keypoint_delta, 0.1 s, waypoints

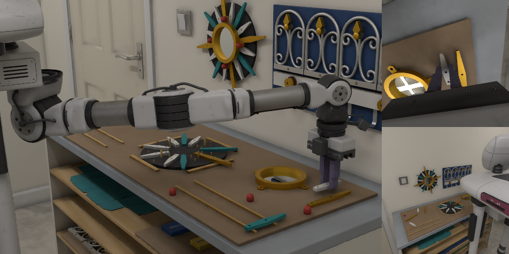R 315 534 1293, 0 100 0, 52 0 -86, 18. Base. Camera 569, -1 29 96, 100 3 0

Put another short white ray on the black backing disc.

R489487507509500485492499515 B500500500
